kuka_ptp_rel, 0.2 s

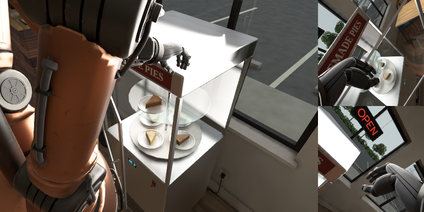R joints -18 5 18 137 72 -51 -62, 434 -69 763, 46 -6 -89, 88 -10 46, 16, tips 13 25 105, 18 53 105, 4 54 105, -11 54 102. L joints 28 16 -13 131 -107 -29 35, 364 316 547, 6 -3 -100, -83 55 -7, 9, tips 13 -28 104, 17 -51 105, 3 -50 105, -11 -51 102. Torso joints 583. Camera -24 -434 1077, 58 53 -62, 71 -70 6

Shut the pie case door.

R: PTP_REL {A1 -0.14, A2 -0.07, A3 0.12, A4 0.10, A5 0.17, A6 -0.18, A7 0.00}
R: GRIP(16.4)
L: PTP_REL {A1 -0.26, A2 1.53, A3 1.71, A4 -1.09, A5 4.24, A6 0.10, A7 -3.13}
L: GRIP(10.2)
